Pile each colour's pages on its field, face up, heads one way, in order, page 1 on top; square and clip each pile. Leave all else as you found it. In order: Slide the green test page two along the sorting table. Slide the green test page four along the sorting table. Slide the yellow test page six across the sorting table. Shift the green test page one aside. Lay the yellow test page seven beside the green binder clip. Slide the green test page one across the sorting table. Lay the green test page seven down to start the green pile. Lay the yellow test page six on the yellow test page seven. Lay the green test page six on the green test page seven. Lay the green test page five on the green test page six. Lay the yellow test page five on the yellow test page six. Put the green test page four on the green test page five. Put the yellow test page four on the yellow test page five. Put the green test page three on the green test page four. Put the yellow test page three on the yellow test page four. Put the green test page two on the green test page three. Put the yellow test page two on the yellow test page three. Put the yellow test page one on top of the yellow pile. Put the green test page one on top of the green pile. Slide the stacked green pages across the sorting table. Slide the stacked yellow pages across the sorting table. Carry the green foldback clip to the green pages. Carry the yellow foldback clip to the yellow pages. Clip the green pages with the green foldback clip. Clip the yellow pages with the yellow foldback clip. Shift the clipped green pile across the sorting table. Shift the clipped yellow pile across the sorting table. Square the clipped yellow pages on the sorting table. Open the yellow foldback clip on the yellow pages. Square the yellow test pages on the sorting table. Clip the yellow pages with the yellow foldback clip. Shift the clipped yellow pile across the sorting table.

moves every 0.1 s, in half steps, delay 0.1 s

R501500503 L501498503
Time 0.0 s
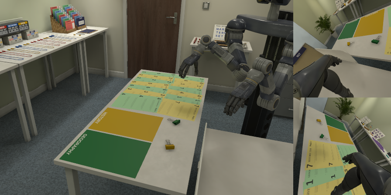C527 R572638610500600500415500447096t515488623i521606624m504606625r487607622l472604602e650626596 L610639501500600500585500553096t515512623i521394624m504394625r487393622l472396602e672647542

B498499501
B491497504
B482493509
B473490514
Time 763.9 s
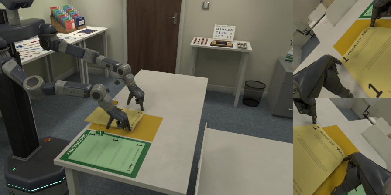C527 R467679510490599500599510500072t515488623i515606624m506544574r491540566l479539560e368621507 L486678570493600504415492553069t515512623i515400626m506457574r490460566l479461560e407619632

Li501505501
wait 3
Li501506501
Li501507501
Ri501498501 Li501507502
Li501508502
Li500509502
hold
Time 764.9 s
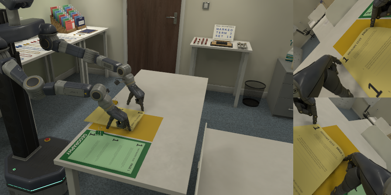C527 R467679510490599500599510500072t515488623i515606624m506544574r491540566l479539560e368621507 L486678570494600504415492553069t515512623i515401625m506457574r490460566l479461560e407619632

L492506508
L493504510i501508502
L496500514
R496498500 L497496516
R493490495e503488497 L497490521
R493478490 L493482525i500502500
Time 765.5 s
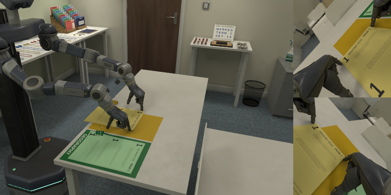C527 R467679510490599500599510501072t515488623i516605624m506544574r491540566l479539560e368621507 L486678571492600505415491553066t515512623i516406627m506457574r490460566l479461560e407618632

R495456496 L481468533500506500500i499492498
R493440506500502500500i500501500 L467460545500512500500i499488497e506500579
R482442525499508497500 L459456554500514500500i499488497e502496589
R469456545497512497500 L457454553498514499500
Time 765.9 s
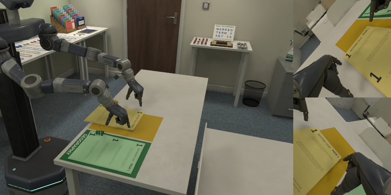C527 R466670509489599500599511500071t515488623i516604624m506544574r491540566l479539560e367617504 L483672579493600506418491556069t515512623i515401626m506457574r490460566l479461560e409618645

R456474564495518496500 L458454551498514499500
R449488576493524495500e481500479 L460460546500512500500
R445492581494526493500 L477476527
R444492582494524493500 L492492508499502502500
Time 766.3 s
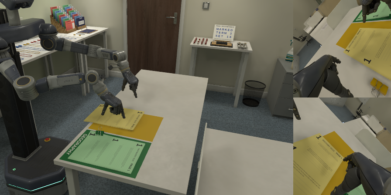C527 R458664522493600497599506486071t515488623i516604624m506544574r491540566l479539560e362617497 L474663590494600506424492564072t515512623i515394624m506457574r490460566l479461560e407619663

R446492583494524493500
R452494575495522496500
R472496544498514499500 L499498502
R490498513i499502499
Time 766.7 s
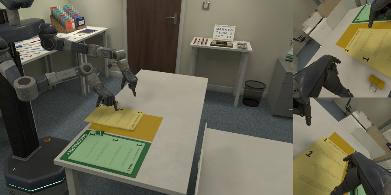C527 R447662539498600494595500468071t515488623i516604624m506544574r491540566l479539560e362618498 L473662591494600505424492565072t515512623i515394624m506457574r490460566l479461560e407619664

R497498501500500500500
hold
hold
Ri500503499
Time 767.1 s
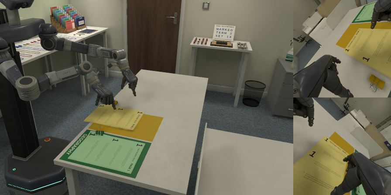C527 R446662541498600493594499466070t515488623i515603625m506544574r491540566l479539560e363618499 L474662591493600505424492565072t515512623i515394624m506457574r490460566l479461560e407618664

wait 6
R497500501
hold
R497500501
hold
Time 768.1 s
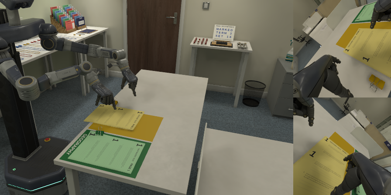C527 R446662541498600493594499467071t515488623i515605624m506544574r491540566l479539560e363618499 L474662591494600505424492565072t515512623i515394624m506457574r490460566l479461560e407618664

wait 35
R526522505501496503500
R552544510501492503500e526504535
R550554511501492503500
R534552508501494503500
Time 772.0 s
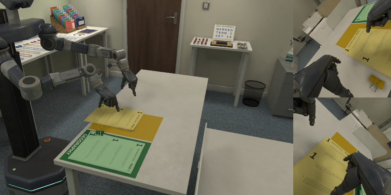C527 R451667542497600494595501469071t515488623i515605624m506544574r491540566l479539560e366619503 L473662591494600505424492565072t515512623i515394624m506457574r490460566l479461560e407618664

R515546505
R504536502
R498526499
R500518500
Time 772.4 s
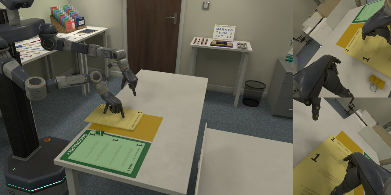C527 R456678543495600494596503472071t515488623i515605624m506544574r491540566l479539560e368622508 L474662591494600505424492565072t515512623i515394624m506457574r490460566l479461560e407618664

R503510503501498498500
R505508504i501500500
R508508506501498503500
R510508507501496503500
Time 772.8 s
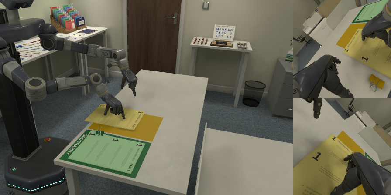C527 R457679543497600494596501473072t515488623i514606623m506544574r491540566l479539560e368624508 L473662591494600505424492565072t515512623i515394624m506457574r490460566l479461560e407618664

R508508508i502500500
R507508505501498503500
R508508508501496503500i503501500
R508506508
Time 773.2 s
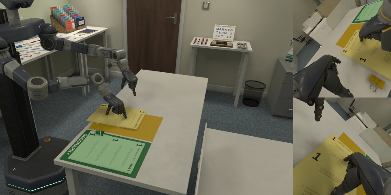C527 R460679545498600494597501475072t515487623i514604624m506544574r491540566l479539560e369623511 L473662591494600505424492565072t515512623i515394624m506457574r490460566l479461560e407618664

R502500505t500501500
R499492502
R497484501
R496474500e505482498
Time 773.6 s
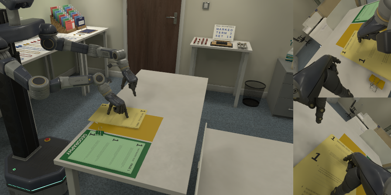C527 R461679546497600494597501476071t515488623i516605624m506544574r491540566l479539560e370623512 L474662591493600505424492565072t515512623i515394624m506457574r490460566l479461560e407619664

R492456499i499501499
R483442499
R465444500
R447456501498500499500
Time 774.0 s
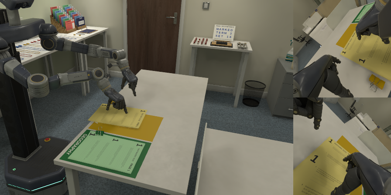C527 R460670546497600494597502476070t515488623i516602625m506544574r491540566l479539560e370618509 L474662591494600505424492565072t515512623i515394624m506457574r490460566l479461560e407618664

R435462498499500497500e475490458
R435466500499500497500
R459480499
R485494500
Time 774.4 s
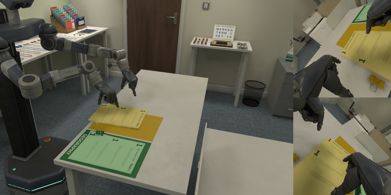C527 R447661546499600493597500476069t515488623i516601625m506544574r491540566l479539560e365616500 L474662591494600505424492565072t515512623i515394624m506457574r490460566l479461560e407618664

R497500501
hold
hold
hold
